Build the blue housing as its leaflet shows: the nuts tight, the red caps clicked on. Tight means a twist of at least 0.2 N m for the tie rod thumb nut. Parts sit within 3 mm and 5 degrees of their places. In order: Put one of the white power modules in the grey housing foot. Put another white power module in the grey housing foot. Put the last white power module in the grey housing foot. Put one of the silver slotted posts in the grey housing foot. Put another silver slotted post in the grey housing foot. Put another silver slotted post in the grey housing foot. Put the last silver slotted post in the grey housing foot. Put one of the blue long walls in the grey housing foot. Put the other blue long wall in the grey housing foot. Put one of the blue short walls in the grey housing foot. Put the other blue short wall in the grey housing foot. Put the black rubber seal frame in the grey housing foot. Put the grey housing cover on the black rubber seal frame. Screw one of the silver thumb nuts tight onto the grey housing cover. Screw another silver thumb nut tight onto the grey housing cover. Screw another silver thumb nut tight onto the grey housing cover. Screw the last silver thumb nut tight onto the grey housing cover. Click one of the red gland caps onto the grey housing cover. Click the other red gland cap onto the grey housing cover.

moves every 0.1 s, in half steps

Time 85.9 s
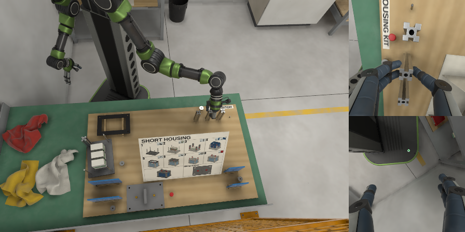C565 R342848488500600500458500409126t500425646i512574647m488574647e362736531 L570780386500600500511500401018t500516645i512481646m488481646e488732436

L498462500
L494430493500502500500
L477414467500510500500
L453418437500520498500
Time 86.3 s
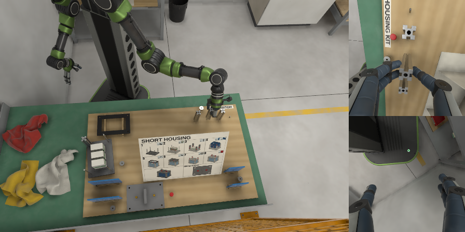C565 R342848488500600500458500409126t500425646i512574647m488574647e362736531 L569771384500600500509500400018t500516645i512481646m488480646e489732435

L427434421498528499500
L408448420498532500500
L392458432500534502500
L385462442500536502500
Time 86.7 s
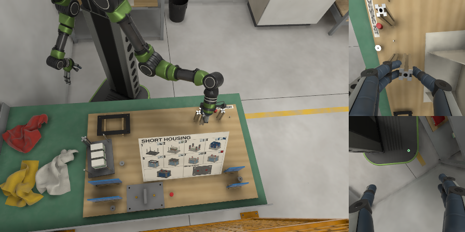C565 R342848488500600500458500409126t500425646i512574647m488574647e362736531 L555762371501600499491499400018t500516645i512481646m488480646e485733430

L379464452500536500500
L376466457500534500500
L373466462500534502500
L373466462500534502500
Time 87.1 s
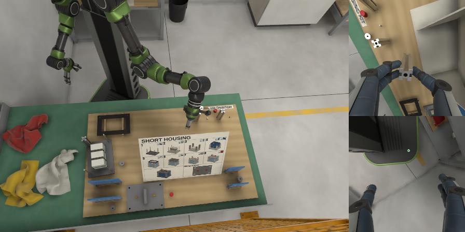C565 R342848488500600500458500409126t500425646i512574647m488574647e362736531 L534756363501600499471500404018t500516645i512481646m488480646e477735429

L373468464500534502500
L373468462500534502500
L373468462500534502500
L373466462500534502500
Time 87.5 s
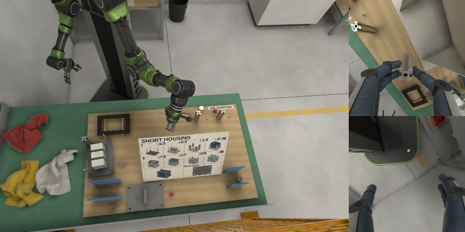C565 R342848488500600500458500409126t500425646i512574647m488574647e362736531 L512750356501600500452500412018t500516645i512481646m488480646e470737427

L373466462500534502500
L373468462499532502500
L374470459498532500500
L375470455500532500500
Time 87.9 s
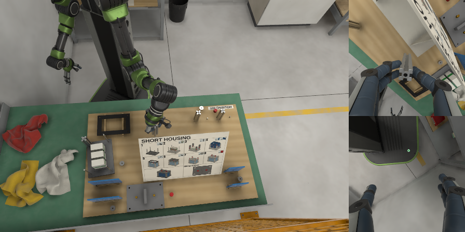C565 R342848488500600500458500409126t500425646i512574647m488574647e362736531 L490745348500600499436500423018t500516645i512481646m488480646e464737424

L376472451500532500500
L379474444500532502500
L382476441500530502500
L383478436500530502500
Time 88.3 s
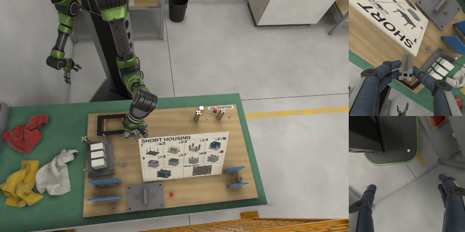C565 R342848488500600500458500409126t500425646i512574647m488574647e362736531 L469741339501600500422501437018t500516645i512481646m488480646e459735416

L383478436500530500500
L385478434498530500500
L384478432498528500500
L386480432499528502500
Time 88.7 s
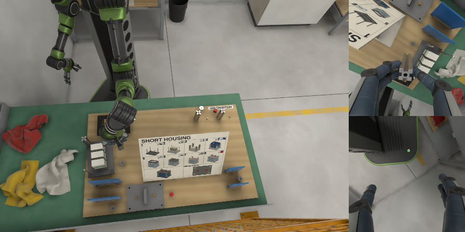C565 R342848488500600500458500409126t500425646i512574647m488574647e362736531 L449738327501600500412501452018t500516645i512481646m488480646e454731406

L386480432500530500500
L386482432500530500500
L386484432500530500500t500487495m500513496
L390488433500528500500
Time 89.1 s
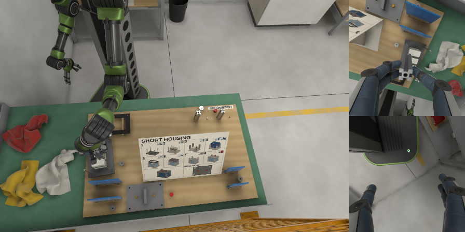C565 R342848488500600500458500409126t500425646i512574647m488574647e362736531 L429735314501600501405501468018t500516645i512481646m488480646e446723394

L398494439498526500500
L413504448498522500500
L437520462498516500500
L462532479500510500500
